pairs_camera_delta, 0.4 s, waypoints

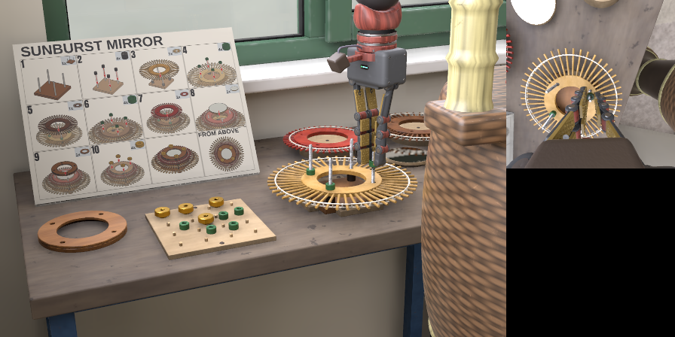R 205 -27 1209, 3 94 33, 57 25 -78, 13. Camera 474, -3 -94 -33

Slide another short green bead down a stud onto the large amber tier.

position x=+1 y=+30 z=+10 rotation rx=+0.3 ry=-0.1 rz=+0.1 grip=-4
